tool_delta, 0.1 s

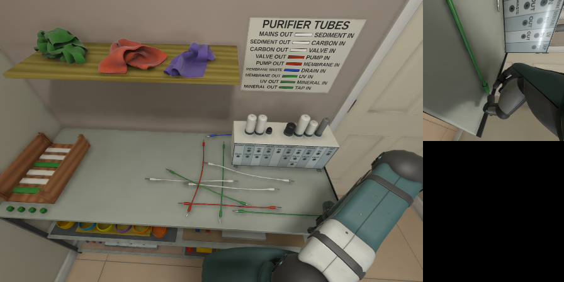R 573 890 329, 66 74 -10, 17 -1 99, 10, tips 17 29 106, 18 65 108, 6 43 74. Base. Head 2 48. Camera 1710, 0 74 67, 100 0 0

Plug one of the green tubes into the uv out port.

R512504511500500500499t500502500i500498500m500500500 B500500500
